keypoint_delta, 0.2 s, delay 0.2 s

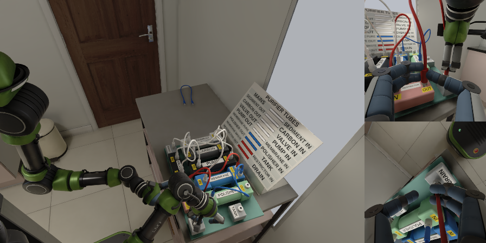R 96 822 302, 12 99 -3, -94 12 31, 19, tips 0 -21 130, 12 16 128, -12 14 127. L 3 780 385, 100 1 -3, -3 8 -100, 4, tips 0 10 125, 12 -11 130, -12 -12 131. Base. Camera 1757, 1 70 72, 100 -1 0

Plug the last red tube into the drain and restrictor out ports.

R499510500513498492488502501t500500500i500512509m500516512 L501500500501500504501500495t500481486i500518488m500520486 B500500500
